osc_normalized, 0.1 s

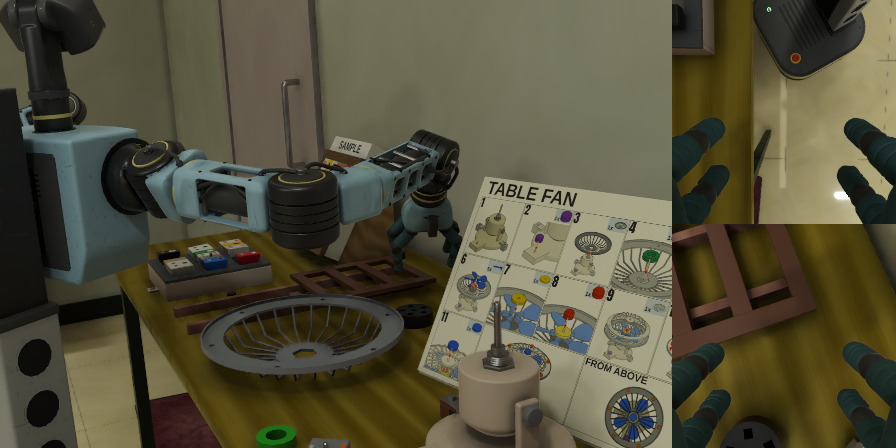R 440 -465 93, 35 31 -88, 66 -75 0, 77, tips 19 -47 131, 19 47 131, -19 47 131, -19 -47 131. L 293 285 150, -13 -23 -97, -87 50 0, 78, tips 19 47 131, 19 -47 131, -19 -47 131, -19 47 131. Base. Camera -727 -1148 481, 78 58 -23, 59 -81 -6

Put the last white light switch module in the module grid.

[-0.004, -0.140, -0.020, -0.001, -0.008, -0.237, -0.39, 0.000, 0.000, 0.000, 0.000, 0.000, 0.000, 0.000, 0.000, 0.000, 0.000, 0.000, 0.000, 0.000, 0.000, 0.000, 0.000, 0.000, 0.000, -0.40, 0.000, 0.000, 0.000, 0.000, 0.000, 0.000, 0.000, 0.000, 0.000, 0.000, 0.000, 0.000, 0.000, 0.000, 0.000]
